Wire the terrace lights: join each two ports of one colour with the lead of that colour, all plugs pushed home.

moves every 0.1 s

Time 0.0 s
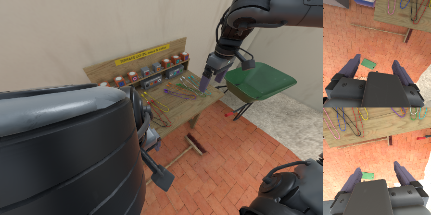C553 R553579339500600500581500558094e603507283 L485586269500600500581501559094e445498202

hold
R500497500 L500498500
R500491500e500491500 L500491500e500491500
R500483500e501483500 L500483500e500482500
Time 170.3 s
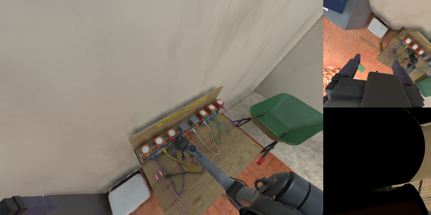C553 R529740327486596525587500550013e588656245 L435581233500600500552500585094e411511160

hold
hold
hold
hold
R500493500
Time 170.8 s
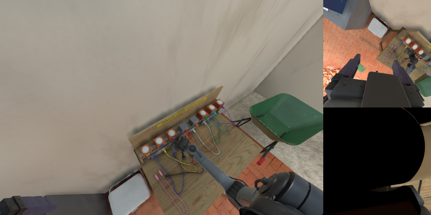C553 R529739327486596525587500550012e588656245 L435581233500600500552500585094e411511160

R500483499
R500472494
R500465486
R501464475500499500500
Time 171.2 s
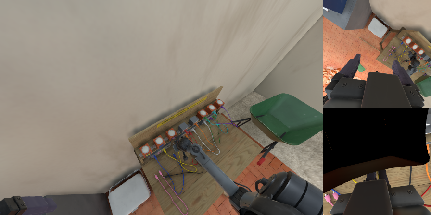C553 R529726322486596526587500550012e589656239 L435581233500600500552500585094e411511160

R500466467
R498468463499499500500
R492469463
R483472464499499499500
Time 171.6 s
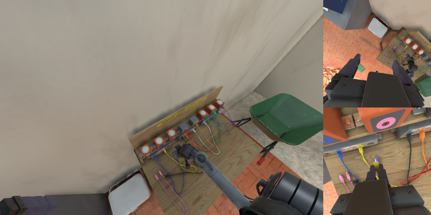C553 R527712306485596525586500551012e594653227 L435581233500600500552500585094e411511160

R475475466499498499500
R467479470
R462483472
R460485474499499500500
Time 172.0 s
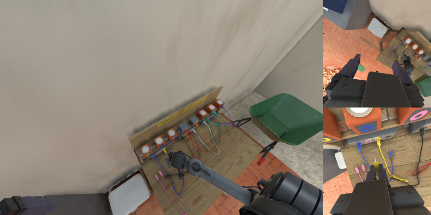C553 R512703293486596524585499552012e602651238 L435581233500600500552500585094e411511160

R459486475499498500500
R456489480
R455493489499499500500
R457497499499499500500
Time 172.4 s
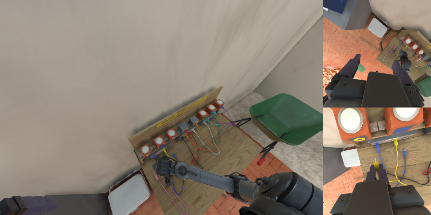C553 R493699286486596523584500554012e591655252 L435581233500600500552500585094e411511160

R463501506
R476502512
R486501512
R494501507
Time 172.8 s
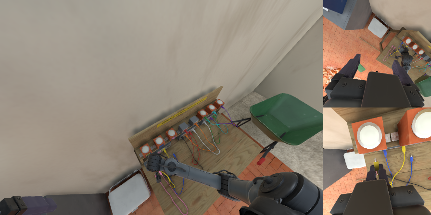C553 R483699290486596522584500554012e579657255 L435581233500600500552500585094e411511160

hold
R501500500500499500500
hold
R500500500
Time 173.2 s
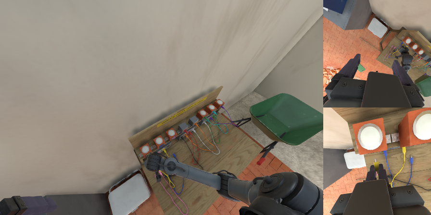C553 R483699290485596522583500555012e578657255 L435581233500600500552500585094e411511160

R499500501
R497500504
R495501508
R494500509
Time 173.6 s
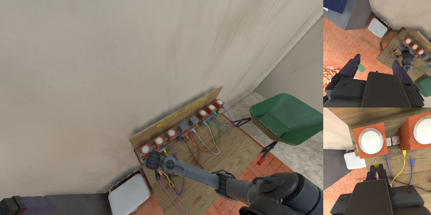C553 R482700293486596522584500555012e577657255 L435581233500600500552500585094e411511160

R494499508
R495499508
R495499509
R492498511
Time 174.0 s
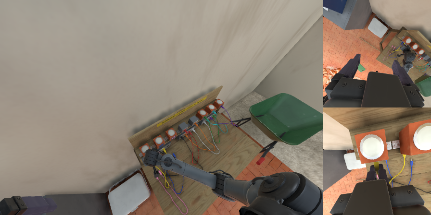C553 R480699295487597521583499555012e573657255 L435581233500600500552500585094e411511160

R490498514
R489498516
R489497515
R490497514
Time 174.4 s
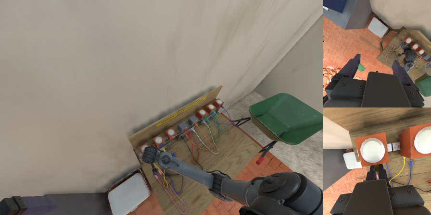C553 R479699297488597520583499555012e569657255 L435581233500600500552500585094e411511161

R491497513
R493498509
R496499504
R498499502
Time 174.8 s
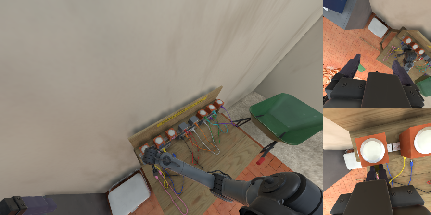C553 R480700296487597521584499555012e571658254 L435581233500600500552500585094e411511160

R499499500
R499499500
hold
R499499500
hold
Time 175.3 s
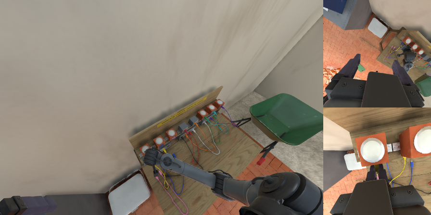C553 R480700296486597522584500555012e573657255 L435581233500600500552500585094e411511160

R499499500501500501513
hold
hold
hold
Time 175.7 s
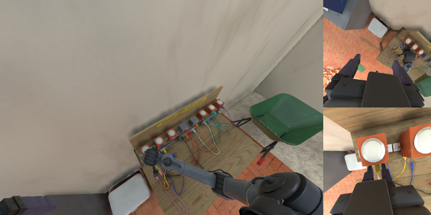C553 R479699296485596523584500555025e573657255 L435581233500600500552500585094e411511160

hold
hold
R501499499
R502493497
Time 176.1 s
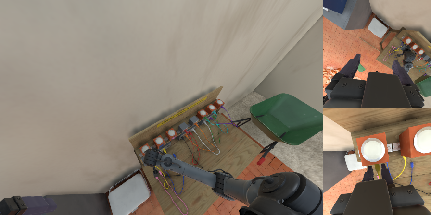C553 R480699296485596523584500555025e573657256 L435581233500600500552500585094e411511160

R504487495500499500500
R509486491500494501500
R514490486501489501500
R517498484502486501500
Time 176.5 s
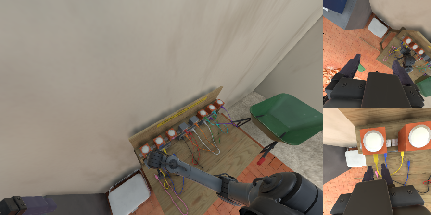C553 R484694291481596522577500564025e578657251 L435581233500600500552500585094e411511160

R518504485502484502500
R518507485501483502500
R517508485501483502500
R517508485502483502500
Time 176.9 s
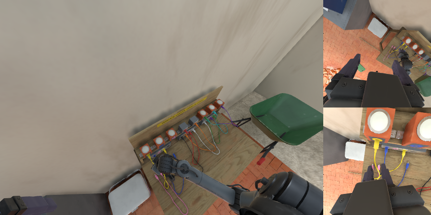C553 R492697284473595518558501582025e588656240 L435581233500600500552500585094e411511160

R518509486502483502500
R519512487501482502500e511493466
R520515488501482502500
R521518490500483502500
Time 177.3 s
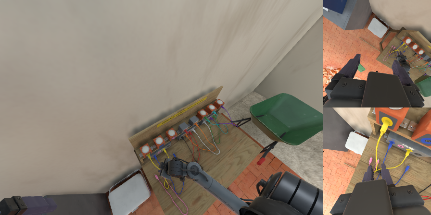C553 R501703279466593512533500594025e594653226 L435581233500600500552500585094e411511160

R523521491500483502500
R522523490500483502500
R523523492500483501500
R522521493500484501500
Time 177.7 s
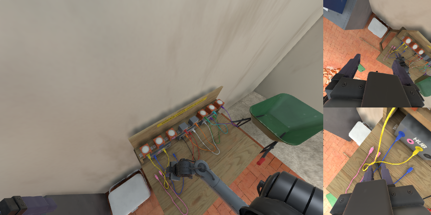C553 R511713275462592503508500600025e596650219 L435581233500600500552500585094e411511160

R519518493500486502500
R515514494500490501500
R510509496500493500500
R504504498
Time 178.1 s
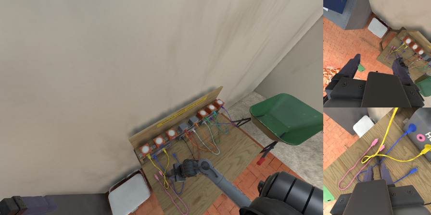C553 R517718273461592497493500600025e602649222 L435581233500600500552500585094e411511160

hold
hold
R497507500500500500500
R495515500500499500500
